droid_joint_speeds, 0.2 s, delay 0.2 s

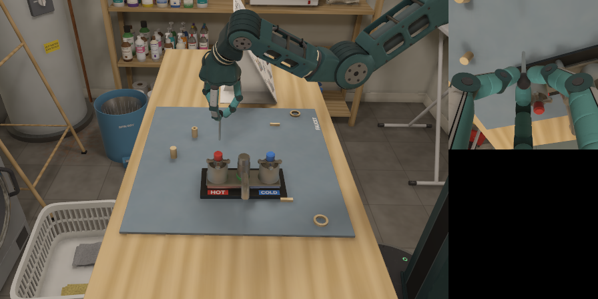R joints -24 45 74 -33 -93 -132, 608 171 155, 1 0 -100, -83 55 -1, 10, tips 0 -13 152, 12 7 151, -11 7 152. Torso joints 774. Base. Camera 390 1001 680, 19 -78 -60, -97 -25 1

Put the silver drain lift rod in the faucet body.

[-0.31, -0.06, 0.11, -0.26, -0.50, 0.58, 1.00, 0.000, 0.000, 0.000, 0.000, 0.000, 0.000, 0.000, 0.000, 0.000, 0.000, 0.000, 0.000, 0.00]
